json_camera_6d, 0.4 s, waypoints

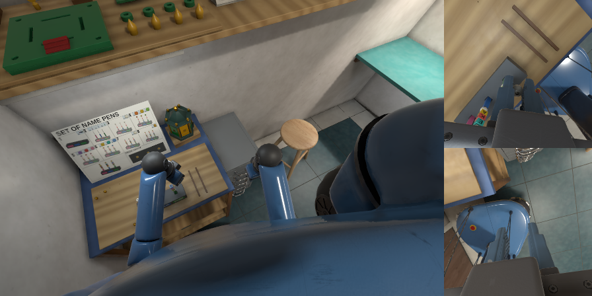R 134 116 773, -4 42 91, 94 -30 18, 28. L -184 128 788, 10 36 93, 83 48 -28, 14. Base. Camera 927, 0 -50 -87
{"right": {"position": [0.134, 0.116, 0.773], "rotation": [-0.350, -0.856, 0.380, 0.936, -0.304, 0.177], "gripper": 0.028}, "left": {"position": [-0.184, 0.128, 0.788], "rotation": [0.541, -0.804, 0.249, 0.835, 0.476, -0.276], "gripper": 0.014}, "base": [0.000, 0.000, 0.000]}

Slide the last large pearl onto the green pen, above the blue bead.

{"right": {"position": [0.134, 0.116, 0.774], "rotation": [-0.350, -0.856, 0.380, 0.936, -0.305, 0.176], "gripper": 0.028}, "left": {"position": [-0.216, 0.138, 0.772], "rotation": [0.490, -0.829, 0.270, 0.867, 0.431, -0.250], "gripper": 0.012}, "base": [0.000, 0.000, 0.000]}
